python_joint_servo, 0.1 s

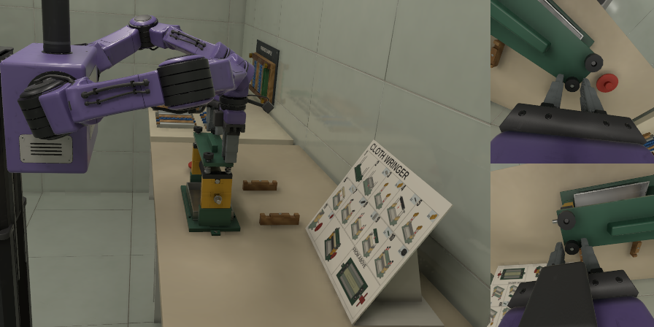R joints 111 30 77 102 -41 -101 -81, 467 -64 204, 0 0 -100, -3 100 0, 34. L joints 121 49 64 111 -41 -98 114, 466 185 204, 0 0 -100, -46 89 0, 34. Torso joints 756. Base. Camera 236 -1285 605, 21 92 -32, 98 -19 8
right.servo_j([1.932, 0.517, 1.340, 1.775, -0.724, -1.771, -1.420])
right.gripper.move(0.034)
left.servo_j([2.118, 0.849, 1.120, 1.933, -0.723, -1.715, 1.983])
left.gripper.move(0.034)
torso.move(0.756)
base.move(0.000, 0.000, 0.000)

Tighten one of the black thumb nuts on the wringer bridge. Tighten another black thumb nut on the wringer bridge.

right.servo_j([1.898, 0.522, 1.377, 1.774, -0.735, -1.805, -1.588])
right.gripper.move(0.015)
left.servo_j([2.156, 0.836, 1.075, 1.933, -0.715, -1.683, 2.160])
left.gripper.move(0.016)
